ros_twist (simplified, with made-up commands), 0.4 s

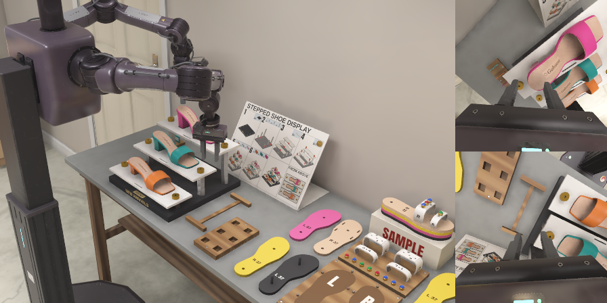R 407 -327 218, 0 0 -100, -51 86 0, 36. L 553 -3 299, 0 0 -100, -67 -74 0, 49. Base. Camera -653 -1532 1106, 61 64 -48, 73 -69 1

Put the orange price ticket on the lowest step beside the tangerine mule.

right_twist: {linear: {x: 0.000, y: 0.000, z: 0.000}, angular: {x: 0.00, y: 0.00, z: 0.00}}
right_gripper: {position: 0.036}
left_twist: {linear: {x: 0.009, y: 0.054, z: -0.003}, angular: {x: 0.00, y: 0.00, z: 0.70}}
left_gripper: {position: 0.035}
cmd_vel: {linear: {x: 0.000, y: 0.000}, angular: {z: 0.000}}
